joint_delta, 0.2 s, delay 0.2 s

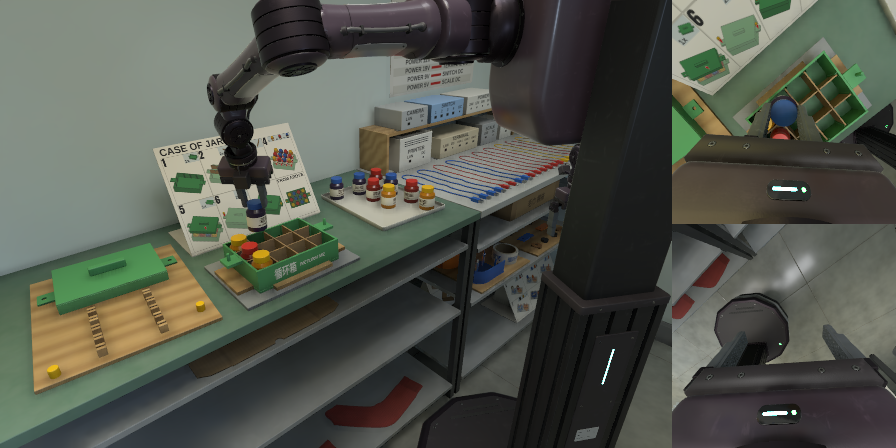R joints -32 -3 5 117 -2 -85 -4, 286 -244 804, 0 0 -100, 0 -100 0, 110. L joints 85 114 -106 95 -52 11 -123, 300 609 966, 33 -8 -94, -26 -97 0, 37. Torso joints 831. Base. Camera -658 542 1349, 89 -12 -43, -15 -99 -4

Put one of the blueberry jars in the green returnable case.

L495479457483550502510463 B500500500
